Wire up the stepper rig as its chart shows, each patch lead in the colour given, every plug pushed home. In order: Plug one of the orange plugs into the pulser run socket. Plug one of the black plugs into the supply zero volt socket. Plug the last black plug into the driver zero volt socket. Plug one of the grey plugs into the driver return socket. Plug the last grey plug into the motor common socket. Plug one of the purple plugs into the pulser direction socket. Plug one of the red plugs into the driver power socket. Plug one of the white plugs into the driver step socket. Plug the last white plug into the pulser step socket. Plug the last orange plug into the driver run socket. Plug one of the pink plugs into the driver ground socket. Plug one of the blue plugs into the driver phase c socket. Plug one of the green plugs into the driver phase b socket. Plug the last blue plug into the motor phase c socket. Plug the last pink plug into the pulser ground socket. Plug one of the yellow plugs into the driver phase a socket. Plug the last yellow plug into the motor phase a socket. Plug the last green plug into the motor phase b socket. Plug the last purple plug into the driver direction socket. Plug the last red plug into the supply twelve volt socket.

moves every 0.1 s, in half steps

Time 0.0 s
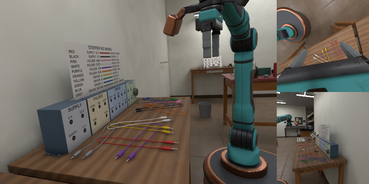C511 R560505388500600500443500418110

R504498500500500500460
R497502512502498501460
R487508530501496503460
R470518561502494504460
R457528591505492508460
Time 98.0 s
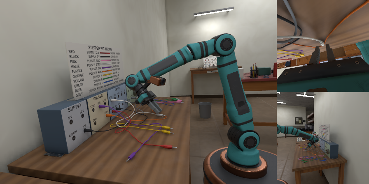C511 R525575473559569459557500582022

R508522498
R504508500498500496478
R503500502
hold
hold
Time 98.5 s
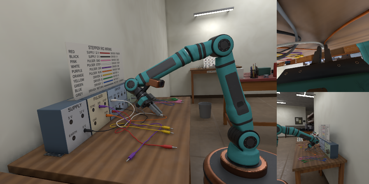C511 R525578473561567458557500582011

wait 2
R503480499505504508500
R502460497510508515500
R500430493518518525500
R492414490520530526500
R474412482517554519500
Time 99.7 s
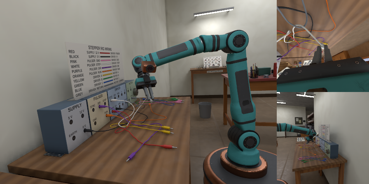C511 R512553465513579440598499520011

R427444470491606504500
R427456475491606507500
R424468478490606508500
R426482484492604509500
R434494486495596509500
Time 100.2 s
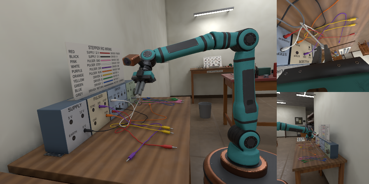C511 R495544460463575445582499443011

R443504489498588508500
R452510490498578508500
R458514492498568508500
R463514492498560508500
R466516494499556506500
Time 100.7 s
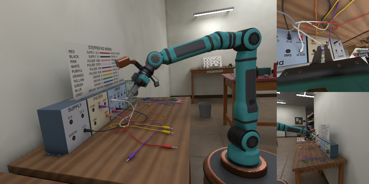C511 R483547457435571474537500407011

R468516495501554505500
R468514495501554505500
R468512495501554505500
R467514497501554505500
R457516502501554505500
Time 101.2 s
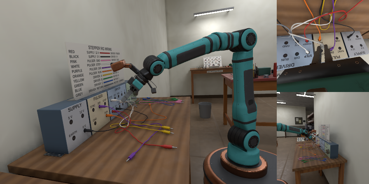C511 R476550456428569503496500400011

R444516508501552505500
R438516514502538504500
R441510516502522501500
R461504514
R480498509
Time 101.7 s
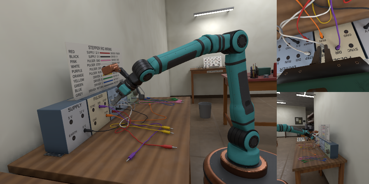C511 R463553459430568522471500404011

hold
hold
hold
R499492502
R495486504500498500500
R490486506
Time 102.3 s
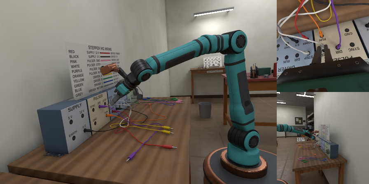C511 R462553459429567522471500404011

R487490506
R485496505
R487498506
R491498504
hold
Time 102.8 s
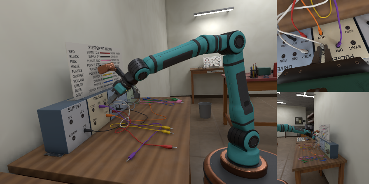C511 R459552460429567521472500404011

hold
hold
hold
R495498504
R487498506
R480498509
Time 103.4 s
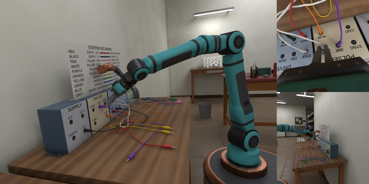C511 R457552460429568521472500404011

R479498508
R481498508
hold
R496498502
R500498500
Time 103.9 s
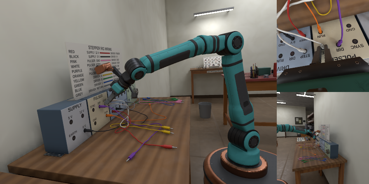C511 R456552461430569521471500404011

hold
hold
hold
R502498501
R503498499499500502514
R503498499499500502511
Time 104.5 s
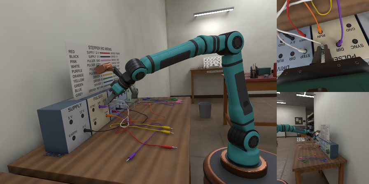C511 R456552461430568521471500404017

hold
hold
R507494500
R521486496
R536476494
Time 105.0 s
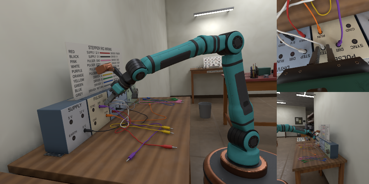C511 R457552461429568521471500404022

R557468499500504500500
R571468514499508497500
R578476549499514495500
R581488586499520495500
R582500616498528492500
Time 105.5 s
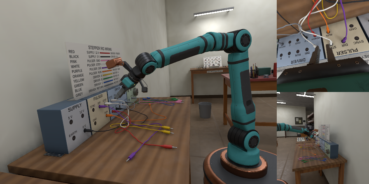C511 R471547467432569526464500407022

R584506629496532491500
R586512633494540490500
R588518634493548489500
R591526632492558486500
R593534630489564484500
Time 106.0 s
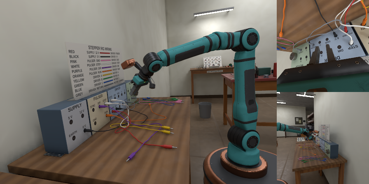C511 R489550496448575541437499422022

R594544628486572485500
R590550626483578485500
R584552617481578489500
R577548604483572490500
R565538583485558494500
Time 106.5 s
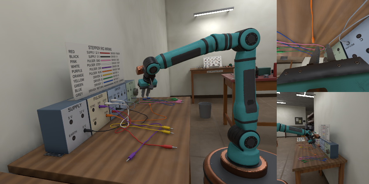C511 R508561523482585549405499468022

R548526559490544494500
R528514535493528496500
R513504517
hold
hold
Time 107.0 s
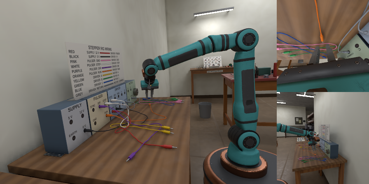C511 R514565532495588546401500488022

hold
R500512504512504503500
R499530509528506503500
R501550514545510503500
R501558514552512503500
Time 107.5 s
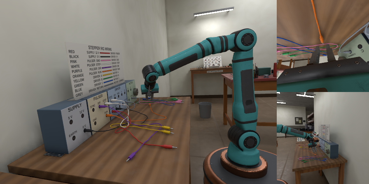C511 R514571533496578562400500493022

R501554510543510502500
R501542505528506503500
R502524504
R503508502504500500478
hold
